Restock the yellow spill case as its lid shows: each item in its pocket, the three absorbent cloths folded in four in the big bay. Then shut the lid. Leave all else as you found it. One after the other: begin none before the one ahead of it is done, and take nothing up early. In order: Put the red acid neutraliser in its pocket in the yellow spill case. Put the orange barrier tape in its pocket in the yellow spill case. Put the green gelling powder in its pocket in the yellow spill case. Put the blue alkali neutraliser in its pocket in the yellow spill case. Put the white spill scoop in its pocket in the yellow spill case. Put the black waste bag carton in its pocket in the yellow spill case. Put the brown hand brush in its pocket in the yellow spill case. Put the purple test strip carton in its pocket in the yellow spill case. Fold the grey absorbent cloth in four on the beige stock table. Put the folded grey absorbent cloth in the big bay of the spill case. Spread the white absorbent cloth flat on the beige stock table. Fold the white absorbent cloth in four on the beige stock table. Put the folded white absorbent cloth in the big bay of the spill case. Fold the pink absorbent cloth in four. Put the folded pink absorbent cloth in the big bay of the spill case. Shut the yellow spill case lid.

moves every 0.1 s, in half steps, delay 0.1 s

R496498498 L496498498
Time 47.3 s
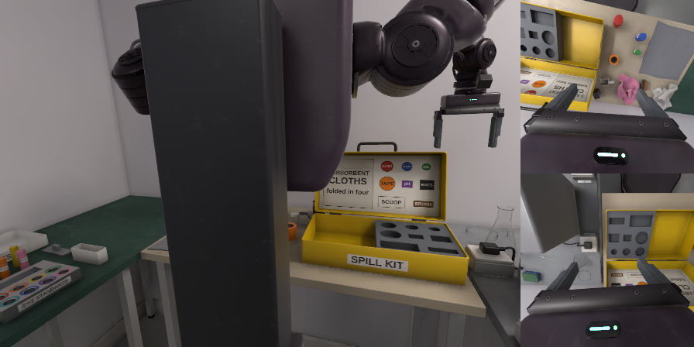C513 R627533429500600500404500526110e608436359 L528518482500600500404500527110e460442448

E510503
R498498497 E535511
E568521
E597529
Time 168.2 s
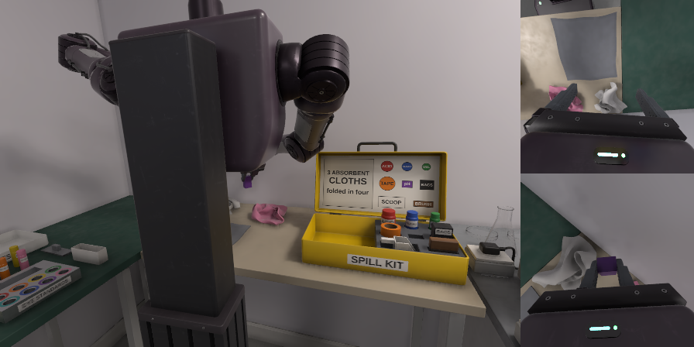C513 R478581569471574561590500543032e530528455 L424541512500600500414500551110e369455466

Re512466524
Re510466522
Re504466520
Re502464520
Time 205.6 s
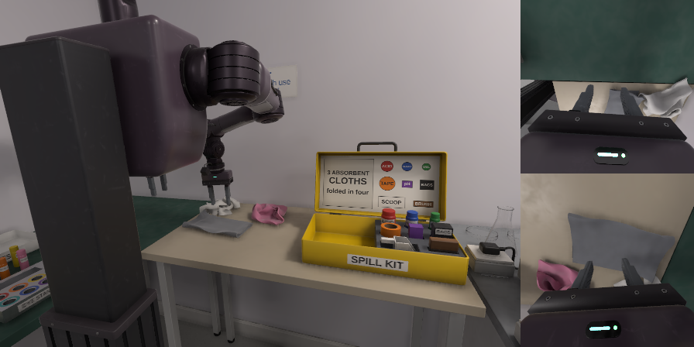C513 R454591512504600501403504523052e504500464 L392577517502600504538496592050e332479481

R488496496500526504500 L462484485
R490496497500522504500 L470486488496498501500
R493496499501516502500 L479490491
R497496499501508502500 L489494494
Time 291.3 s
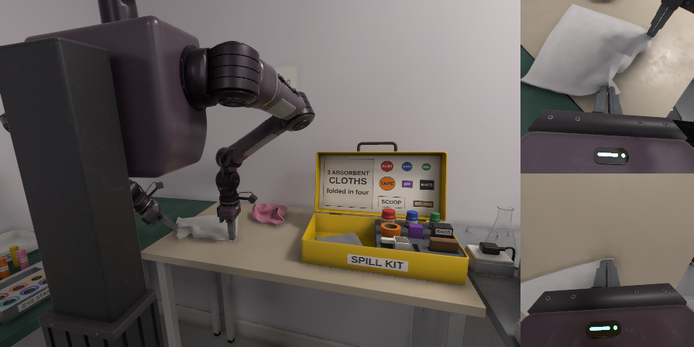C513 R467615483500600500482500402001e524505455 L414607495562575522533500406003e319501466

L492500490494512524500
L489500489495516530500
L487500490495518532500
L487500490494518533500
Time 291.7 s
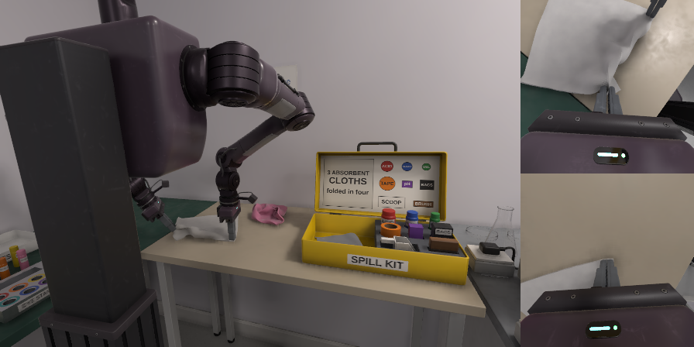C513 R467615483500600500482500402001e524505455 L412607493549586514523503403003e321499469

L487500490494516533500
L486500491493516531500
L486500491493516531500
L487500490495516530500
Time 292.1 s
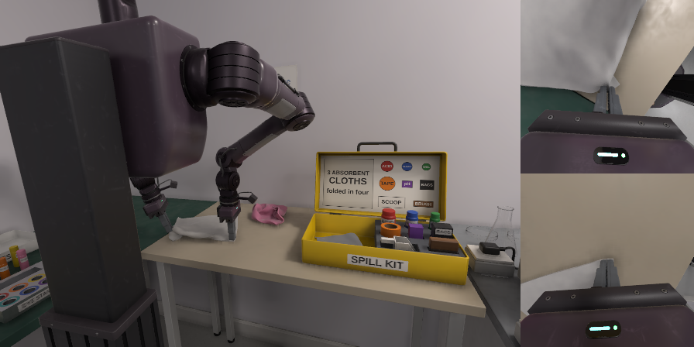C513 R467615483500600500482500402001e524505455 L409608491528596504510501401003e327497476

L488506492498512522500
L491510493499506513500
L493512492
L495512493
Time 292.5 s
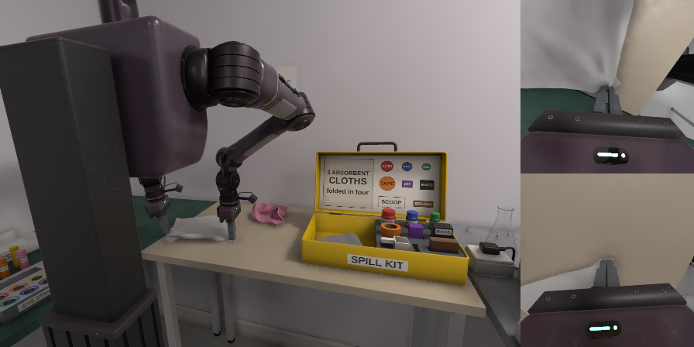C513 R467615483499600500482500402001e524505455 L406609490514599501503500400003e335497482

L496506495
hold
hold
hold
L501500497501502502534
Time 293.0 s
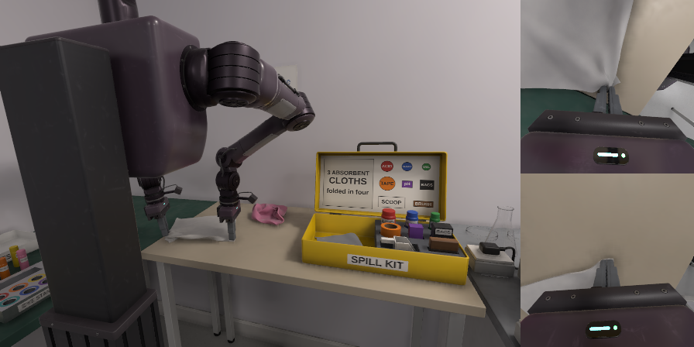C513 R467615483500600500482500402001e524505455 L406611490514599501503500400003e335498482

hold
L501498497500500500500
hold
hold
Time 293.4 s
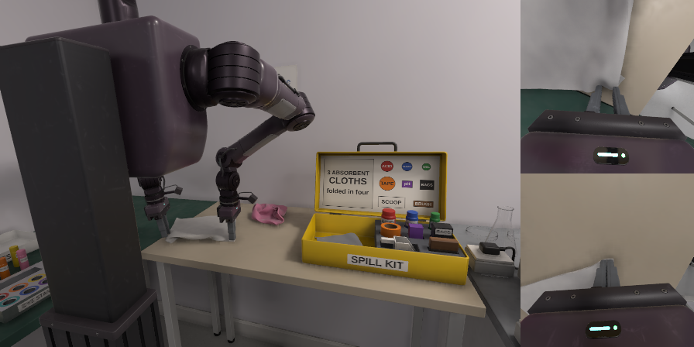C513 R467615483500600500482500402001e524505455 L406611489514599501503500400027e335498482

hold
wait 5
L502498499
hold
hold
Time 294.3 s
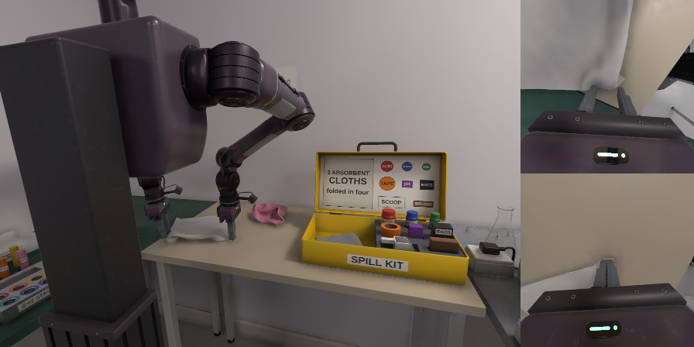C513 R467615483500600500482500402001e524505455 L406611490514599501503500400037e335498482

hold
L501486497
L501474497
L501464491500500504500e507482506
L500460483499500509500e513478512
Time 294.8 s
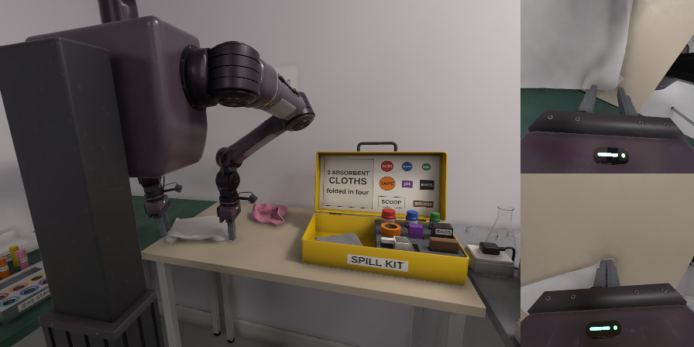C513 R467615483500600500482500402001e524505455 L406608490514599501503500400037e334497482

L499460477499500513500
L499464470498500518500
L499472475500500515500
L500482483500500511500
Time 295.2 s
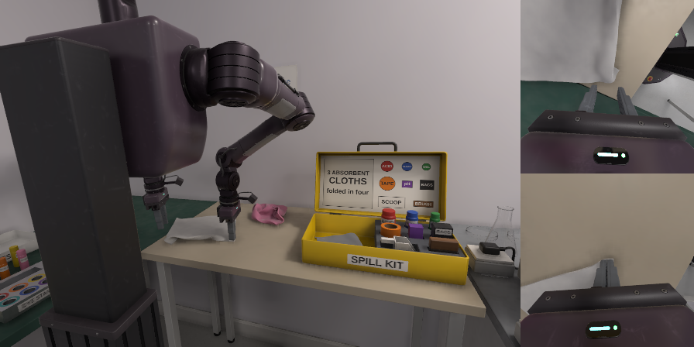C513 R467615483500600500482500402001e524505455 L405599485505600500503500400037e338492485

L501490491
L500496496
hold
hold
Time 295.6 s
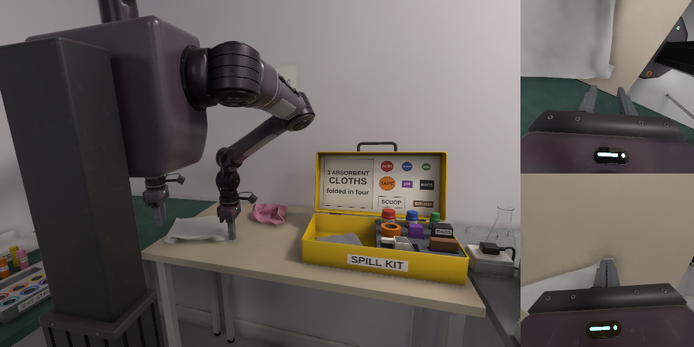C513 R467615483500600500482500402001e524505455 L405597483500600500503500400037e341492487

L503502497500492500463
L504506494500482500500
L506510493500472500500
L509512494501466502500
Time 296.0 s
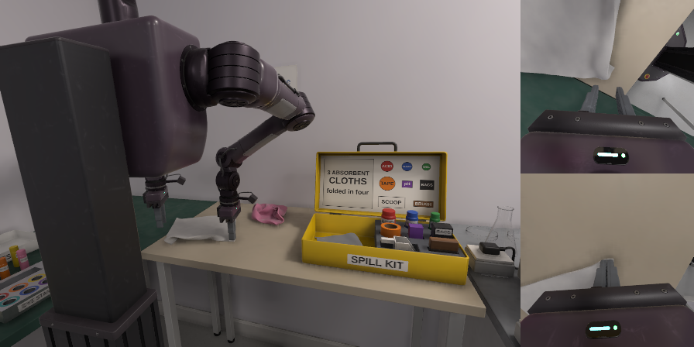C513 R467615483500600500482500402001e524505455 L406598482500600500512499401025e341492487

L510512494501466502500
L510512494502464499500
L508514493502464499500
L508512493500466500500
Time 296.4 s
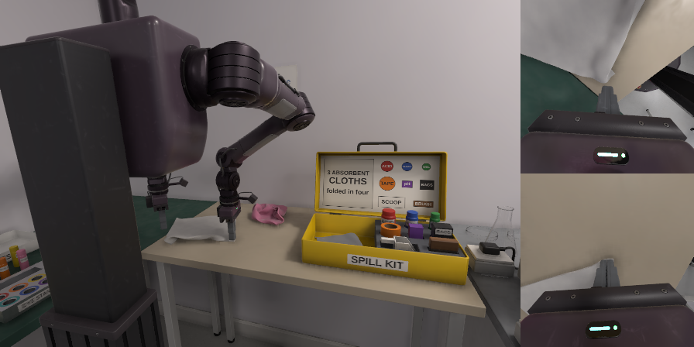C513 R467615483500600500482500402001e524505455 L408601481500600500539500408000e343496487

L508512493500466500500
L508512493500464500500
L508512493500464500500
L509512494500466500500
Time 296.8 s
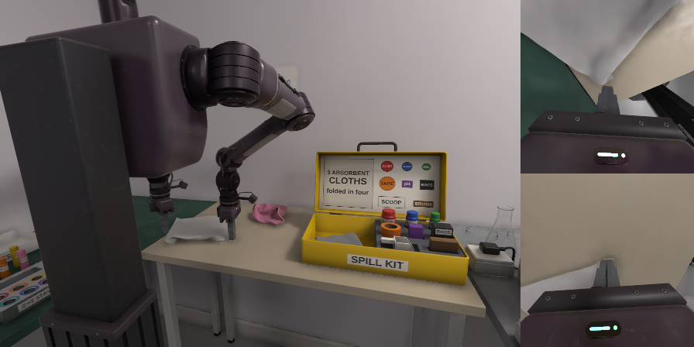C513 R467615483500600500482500402001e524505455 L409604480500600500563500422000e344499488

L507514495500466500500
L507516495502464499500e510510503
L507516495502464499500
L506516500500466500500
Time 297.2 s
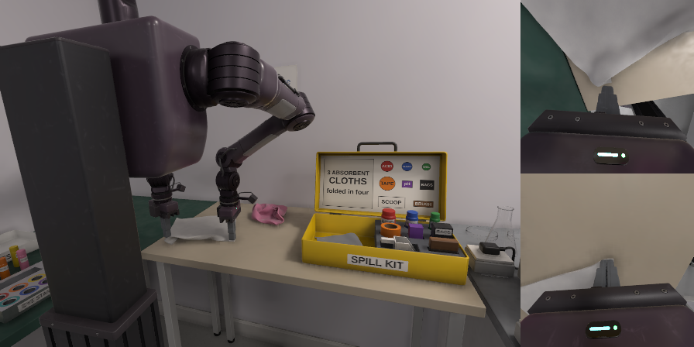C513 R467615483500600500482500402001e524505455 L411608479500600500582500442000e346502488

L504518500500472500500
L504520500500478500500
L503520503500488500500
L501520504
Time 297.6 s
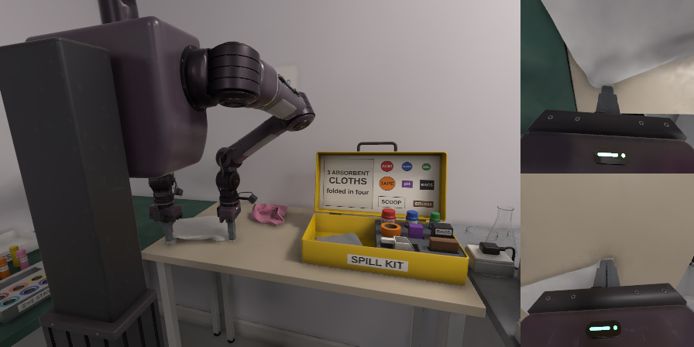C513 R467615483500600500482500402001e524505455 L412612480500600500592500460000e347506487

L500512500
hold
hold
hold
hold
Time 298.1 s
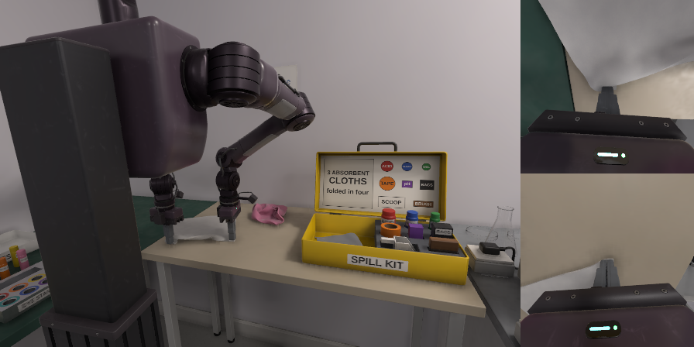C513 R467615483500600500482500402001e524505455 L412615481500600500592500460000e348507487

hold
L502502499
hold
L501500497
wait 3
L499500496500504500500
L496500495500510500500
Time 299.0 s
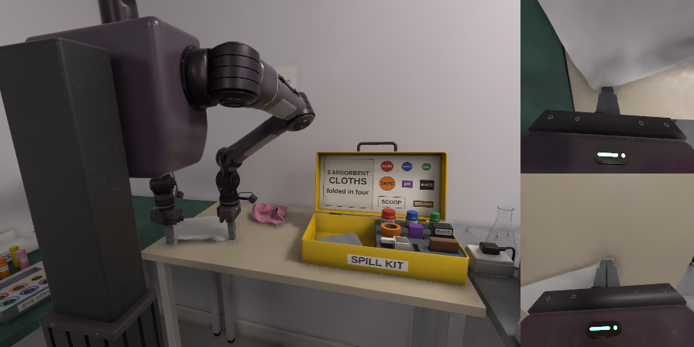C513 R467615483500600500482500402001e524505455 L412615481500600500591500459000e348507487

L495502493501516502500
L494502491501522502500
L492500490500526500500
L492500490500526500500
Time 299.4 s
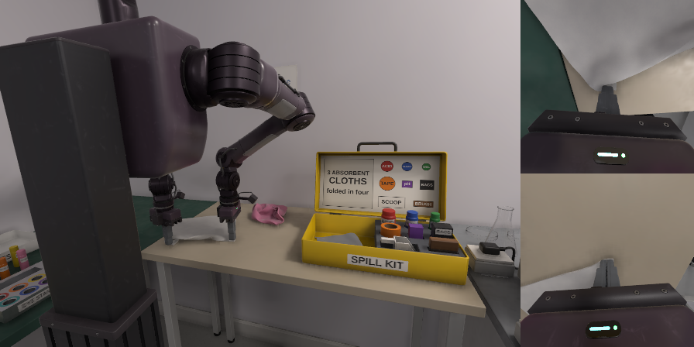C513 R467615483500600500482500402001e524505455 L411615479500600500585500447000e348507487

R501502497 L490502491500526500500
L492502490500526500500
L492500490500526500500
L490502491500526500500
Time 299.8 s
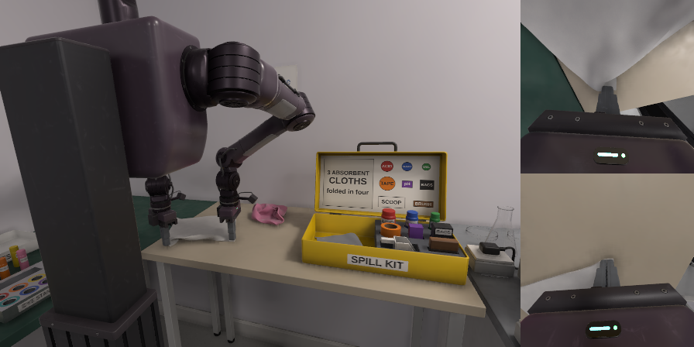C513 R467615483500600500482500402001e524505455 L409615478500600500573500431000e346506487

L491502493501526502500
L491502495501526502500
L493502494500526500500
L491502493498526501500
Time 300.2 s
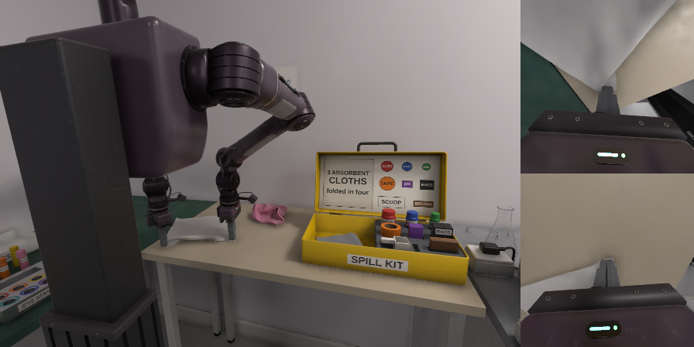C513 R467615483500600500482500402001e524505455 L407615477500600501558501418000e346504487

L491502493498526501500
L491502493501526502500
L489502494501526502500
L491502493498526501500
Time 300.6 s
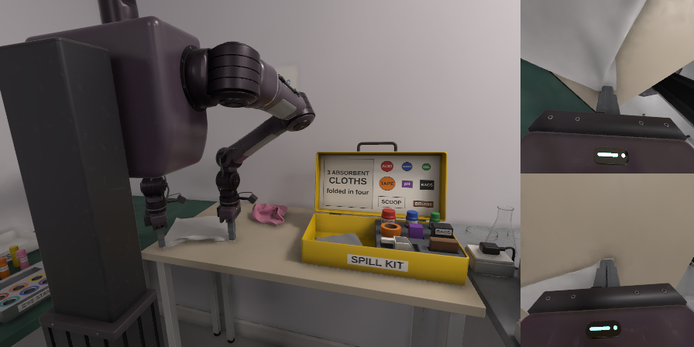C513 R467615483500600500482500402001e524505455 L406615476500600501540501408000e345503487

L491502493498526501500
L491502495500524500500
L494502496501520502500
L494502496501516502500
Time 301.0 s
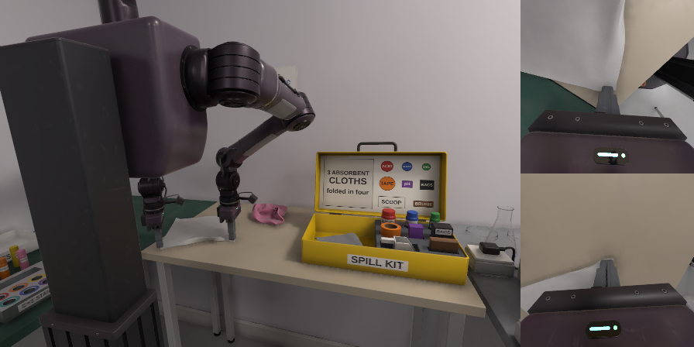C513 R467615483500600500482500402001e524505455 L404615475500600500523500403000e344502487

L496502495500510500500
hold
L497502497
hold
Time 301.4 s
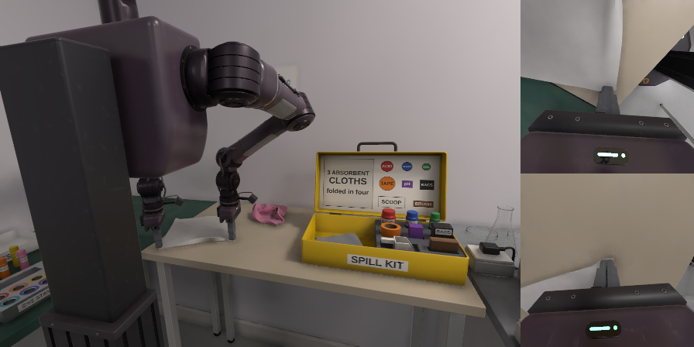C513 R467615483500600500482500402001e524505455 L404615475500600501517500401000e343502487

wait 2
R503502497499498498500
R504502494499492498500
R505502491500486500500
R509504490500480500500
R511504489499478498500
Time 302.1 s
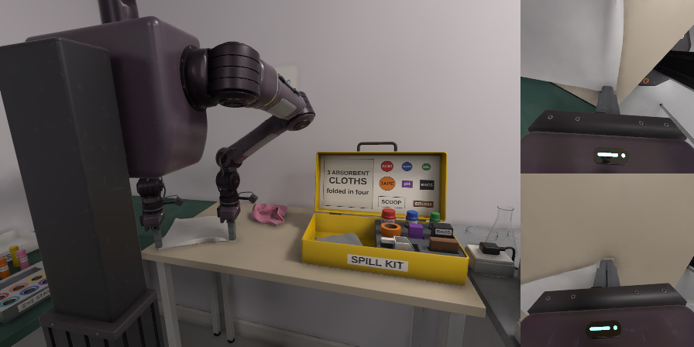C513 R468615482500600500488500401001e524505455 L404615475501600500517500401000e343502487

R510502487499478498500
R510502487499480498500
R510504492499484498500
R507504495500490500500
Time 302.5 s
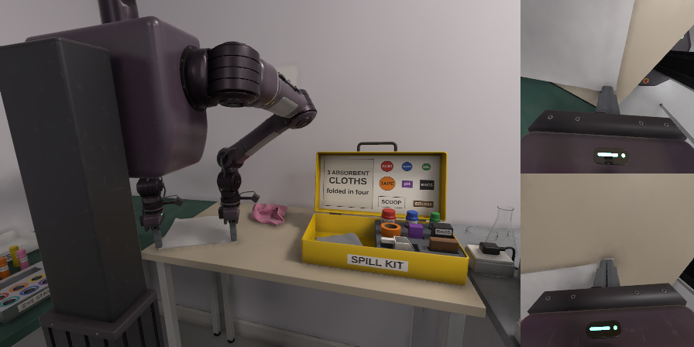C513 R469615480500600500504500400001e525503455 L404615475501600500517500401000e343502487

R505502496
hold
hold
R504488499499498498500 L497488499499508503500
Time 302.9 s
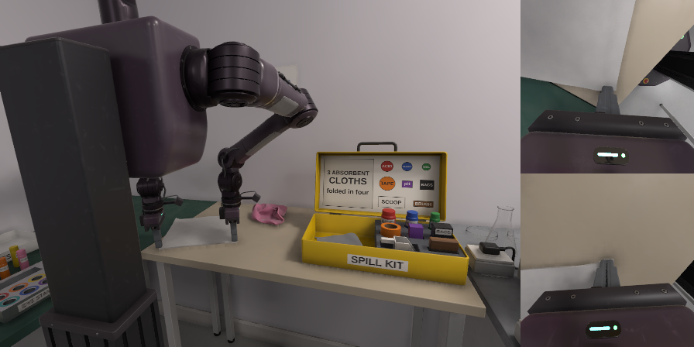C513 R469615480500600500508500400001e525503454 L404615475501600500517500401000e343502487

R501474504499496498500 L500476504499514503500
R494472524 L505472524
R488478541 L509476544501504502500
R487482553 L511480556
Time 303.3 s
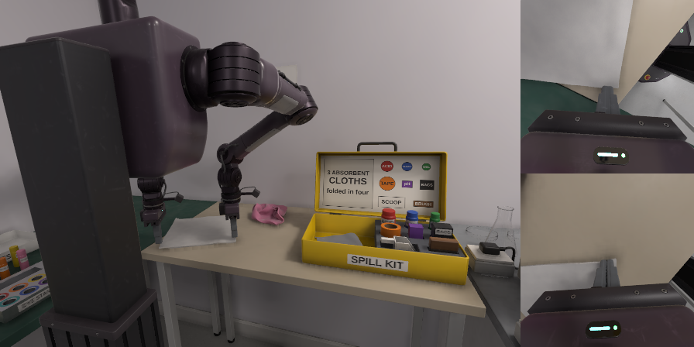C513 R469611482500600500510500400001e525501455 L404611477500600500511500401000e343499487

R487484553 L511482556
R488486541 L508486542
R493490525 L509490527
R497494510 L504494511500500500500
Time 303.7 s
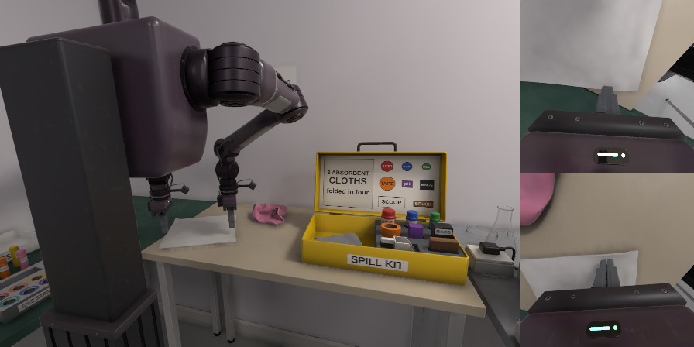C513 R466607494500600500510500400001e519499459 L406607489499600500509500400000e345496488

hold
hold
hold
R497502510500500500535 L504500509500500500536
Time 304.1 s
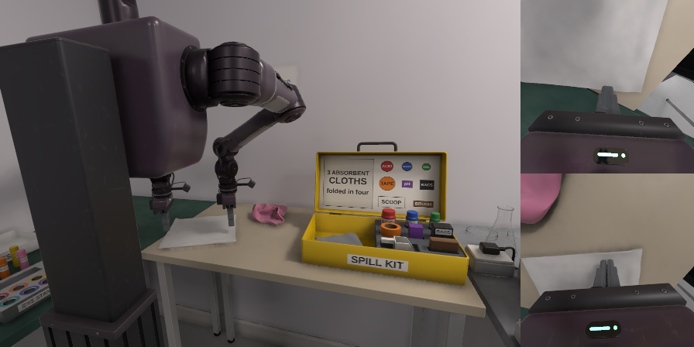C513 R466607495501600500510500400001e518499459 L406607491499600500509500400000e345496489

R494504522 L505502524
R491504532e468502513 L507504534
R490504539e459500516 L510504541
R488504541 L511504543501500497500
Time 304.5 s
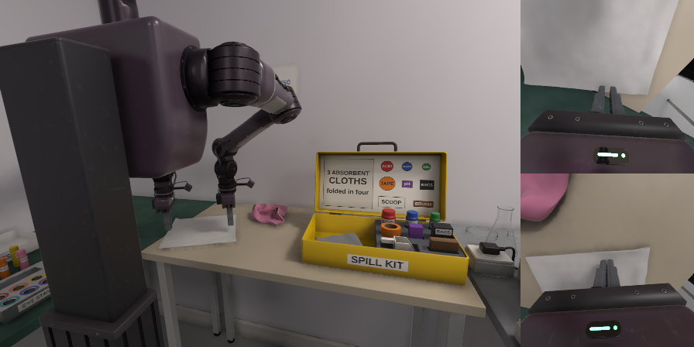C513 R464608500501600500510500400001e514500461 L407607496499600500510500400016e347496489

R488506539 L510506541
R491516532 L509516533
R496526523 L507524523
R498526512 L503524512
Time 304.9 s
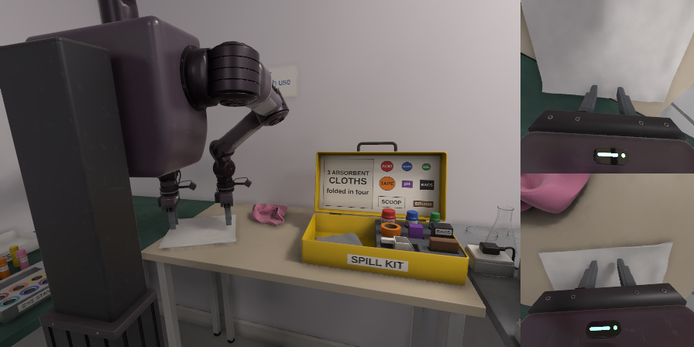C513 R462610509501600499510499400036e505501463 L409610505500600500509500400036e350497491

R500520500 L501520502
R503510497 L501510497
hold
hold
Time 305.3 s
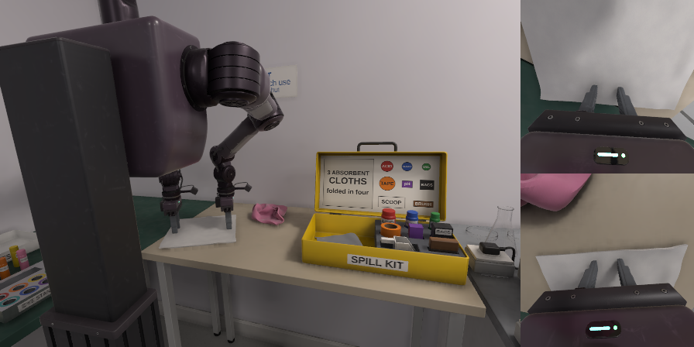C513 R461614511501600500510500400036e502504463 L409614507500600500509500400036e352499491

hold
L501500497
L501502497
R501502497 L501502497
L501502497
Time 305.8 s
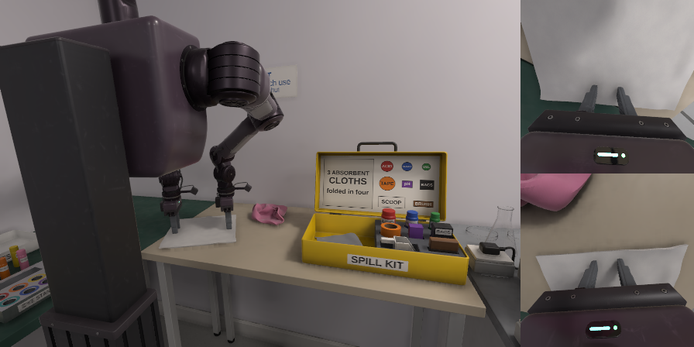C513 R461614511501600500510500400036e502505463 L409615507500600500510500400036e353499491

hold
L501502497
L501504497
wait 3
R501502497501500502492 L501504497500500500492
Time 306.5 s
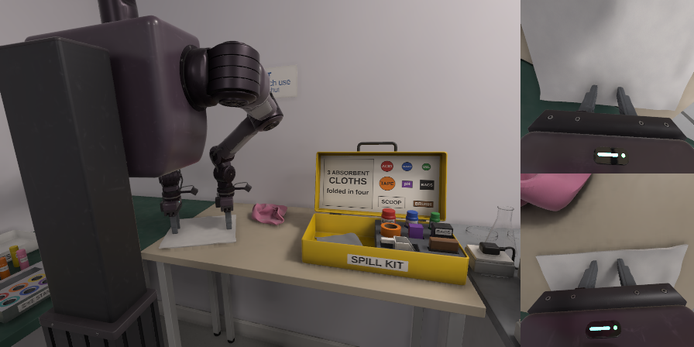C513 R461615511501600500510500400036e502505463 L409615507500600500510500400036e353499491

hold
L501502497
hold
R500502496500500500492 L501504497
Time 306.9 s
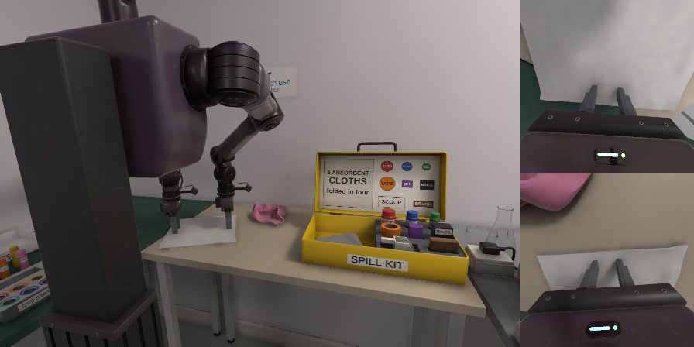C513 R461615511500600500510500400028e502505463 L409615507500600500509500400030e353499491

R500502496500500500492 L500504496500500500492
R501502497500500500492
R501502497500500500492 L499504498500500500492
hold
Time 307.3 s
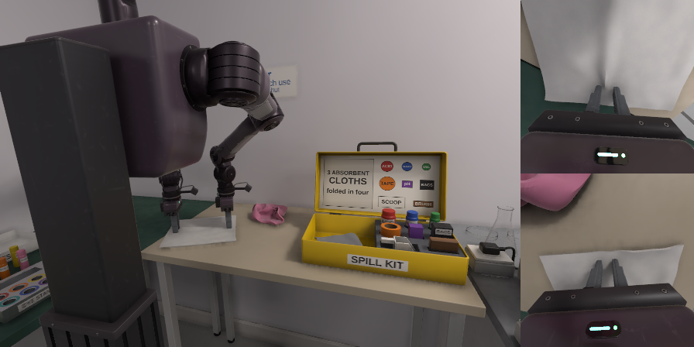C513 R461615511500600500510500400013e502505463 L409615507500600500509500400015e353499491

R500504496500500500494 L499504496500500500494
hold
R500502496500500500497 L499504496500500500497
hold
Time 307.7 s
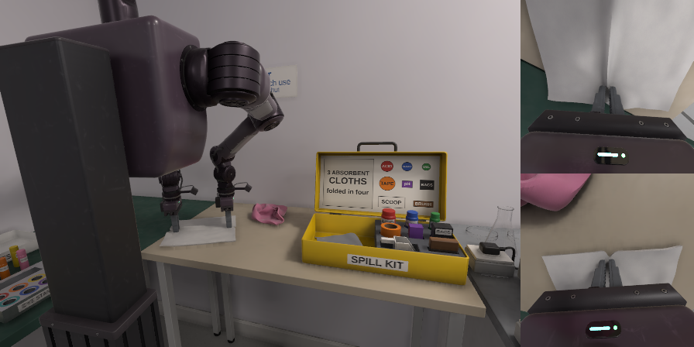C513 R461615511500600500510500400000e502505463 L409615507501600500509500400005e352499491

R501502497
hold
L501504497499500503497
hold
R501504497
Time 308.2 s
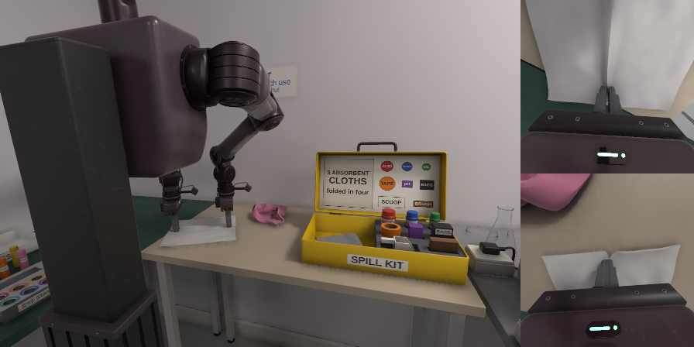C513 R461615511500600500510500400000e502505463 L409615507500600500509500400004e353499491

hold
hold
R501502497
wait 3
R501504497
L499502496
R501502497
L499504498
hold
hold
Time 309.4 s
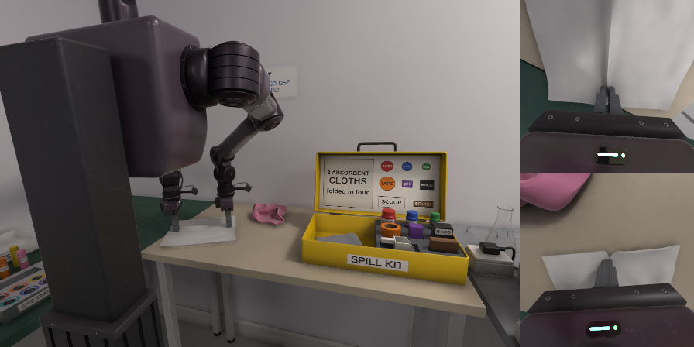C513 R461615511500600500510500400000e502505463 L409615507500600500509500400004e353499491

hold
L499506498
hold
R501504497 L499504498
hold
hold
hold
R501502497
hold
hold
hold
R501504497
hold
R501502497
hold
hold
hold
hold
R501504497
hold
R501502497
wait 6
R501504497
hold
R501502497
hold
hold
R501490497
R501482497
R501480497
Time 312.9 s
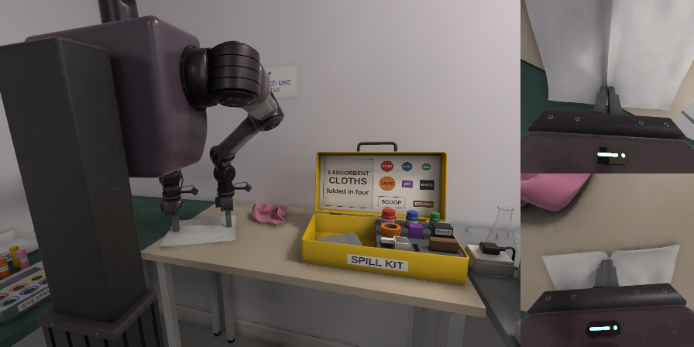C513 R461614511500600500510500400000e502504463 L409615507500600500509500400004e353499491

R501480497
R501484497
hold
hold
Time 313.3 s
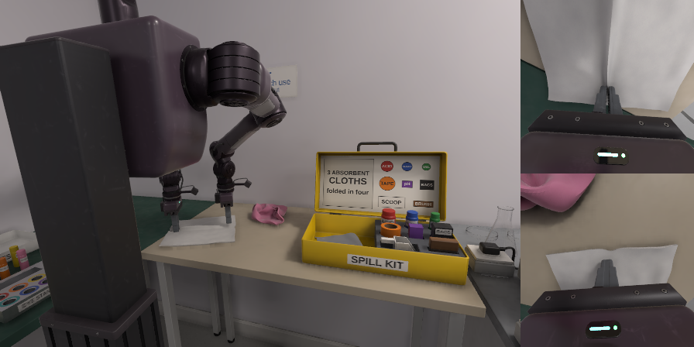C513 R461610511500600500510500400000e504502463 L409615507500600500509500400004e353499491

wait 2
R499500498498500501540
R501500497498500501540
R502500499500500500540
R502498499502500499540
